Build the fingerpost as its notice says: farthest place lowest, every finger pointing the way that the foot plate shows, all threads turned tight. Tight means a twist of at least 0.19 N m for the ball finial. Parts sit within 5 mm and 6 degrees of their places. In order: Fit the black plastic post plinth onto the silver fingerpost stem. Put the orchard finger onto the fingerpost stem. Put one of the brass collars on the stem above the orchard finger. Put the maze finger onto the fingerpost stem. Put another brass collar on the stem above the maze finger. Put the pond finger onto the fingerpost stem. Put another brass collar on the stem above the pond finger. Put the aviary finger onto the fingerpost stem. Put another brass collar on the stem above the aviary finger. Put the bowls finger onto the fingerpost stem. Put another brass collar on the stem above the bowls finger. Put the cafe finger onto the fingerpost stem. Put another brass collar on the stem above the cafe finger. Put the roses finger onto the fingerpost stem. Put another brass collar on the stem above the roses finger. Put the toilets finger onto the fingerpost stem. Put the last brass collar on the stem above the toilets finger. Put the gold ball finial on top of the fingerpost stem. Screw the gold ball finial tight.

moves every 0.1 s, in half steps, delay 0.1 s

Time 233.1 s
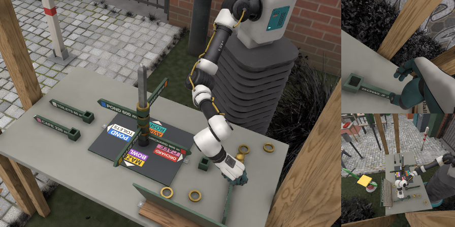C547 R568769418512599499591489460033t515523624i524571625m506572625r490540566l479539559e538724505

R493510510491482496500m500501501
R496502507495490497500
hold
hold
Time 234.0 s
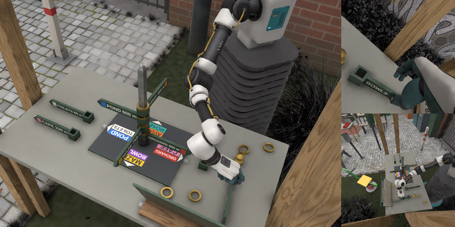C547 R567774419515599495594485471037t515521624i524573625m506573626r490540566l479539559e539724505

R508548497
R510552498500500500500
R511550501
R508542502
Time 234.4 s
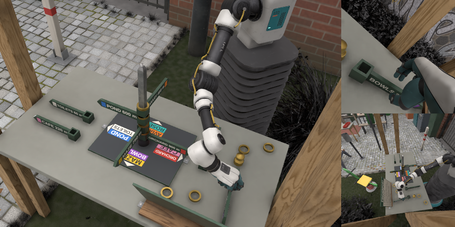C547 R569784418515599496594484471037t515521624i524573625m506573626r490540566l479539559e545725502

R506534501
R504520502
R503508504
hold
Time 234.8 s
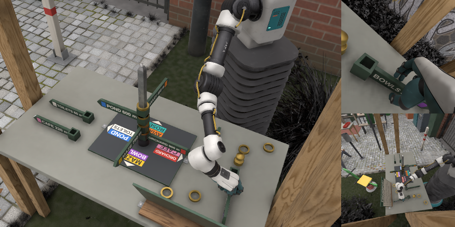C547 R570790418515599496594484471037t515521624i524573625m506573626r490540566l479539559e548725500

hold
hold
Rt501514501i498494501m498493502
Rt502521498i498487497
Rt503524495i499486496m498493501
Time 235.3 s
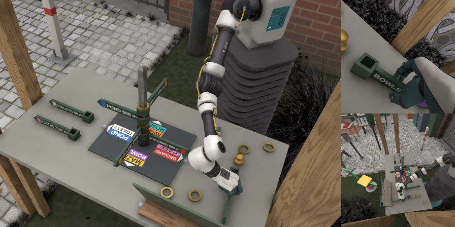C547 R570790418515599496594484471021t516532625i522567625m504568627r490540566l479539559e548725501

Rt504526492i499487496m499490499
Rt504524491i499487495m500490498
Rt504526488i499487495m500490498
Rt504528485m501488496
